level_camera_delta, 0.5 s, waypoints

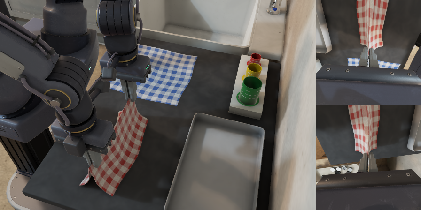R -137 569 366, 7 100 -2, 94 -7 -33, 3. L -70 569 561, 7 100 -3, -94 7 33, 3. Base. Camera 676, 0 73 68, 100 0 0

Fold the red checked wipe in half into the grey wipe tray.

R601454475489498467497 L599454476489498467503 B500500500
